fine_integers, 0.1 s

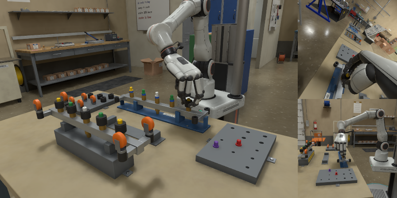R 489 273 106, -2 -1 -100, -6 100 -1, 22, tips 21 46 176, 34 89 177, 9 90 177, -14 57 84, -30 58 76. Base. Camera 1085 815 402, -56 -76 -33, -79 61 -5
48874,27327,10560,976,-31232,150,2244,2102,4572,17586,3384,8939,17737,884,8951,17727,-1394,5746,8365,-3026,5772,7552,0,0,0

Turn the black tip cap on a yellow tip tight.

48793,27273,10674,-3943,-31162,14,784,2301,6060,17190,3270,8148,17554,868,8258,17501,-1404,5804,8102,-3026,5872,7252,-10,-22,-2
